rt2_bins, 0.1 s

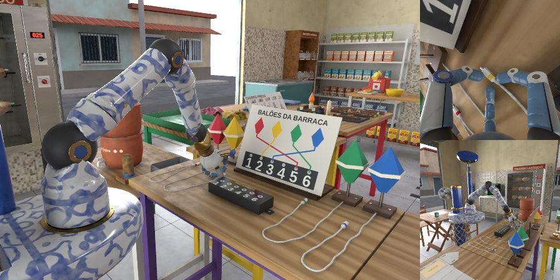R 664 88 810, 57 2 -82, -82 -3 -57, 26, tips 0 -21 133, 15 13 133, -19 11 133. Base. Camera -177 -659 1278, 69 67 -27, 70 -72 1

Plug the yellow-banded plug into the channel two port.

0 128 128 127 128 128 128 199 128 128 128 128 128 128 128 128 128 128 128 128
